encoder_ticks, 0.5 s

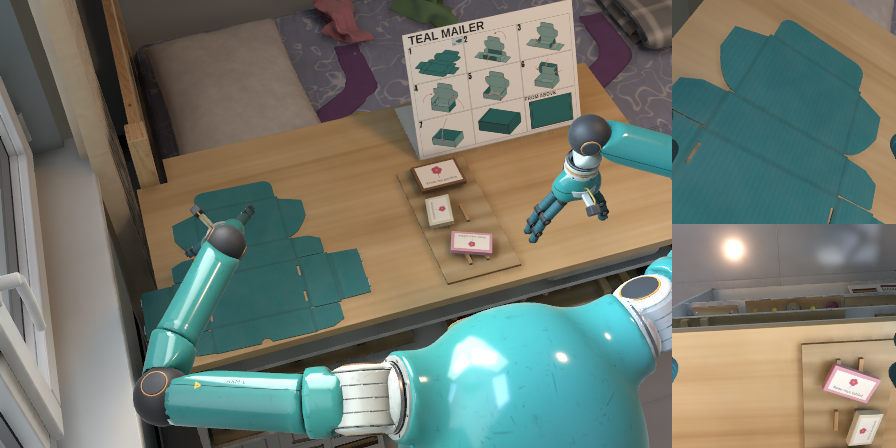R joints 73 80 -32 129 105 -106 -22, 353 -261 1033, 0 0 -100, 0 100 0, 126, tips 0 -75 146, 12 74 147, -12 74 147. L joints 44 80 -25 110 54 -59 161, 587 376 966, 71 -2 -70, 30 -89 33, 126, tips 0 75 145, 12 -74 147, -12 -74 147. Torso joints 455. Base. Camera -610 433 2374, 63 -15 -76, -28 -96 -3
2880,2961,1687,3512,3245,838,1798,126,0,-75,146,12,74,147,-12,74,147,2547,2953,1766,3304,2664,1376,3876,126,0,75,145,12,-74,147,-12,-74,147,455,0,0,2048

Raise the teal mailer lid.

2972,2898,1558,3508,3174,902,1856,107,0,-63,146,12,62,147,-12,62,147,2538,2951,1764,3280,2668,1401,3854,107,0,62,146,12,-61,147,-12,-61,147,455,0,0,2048
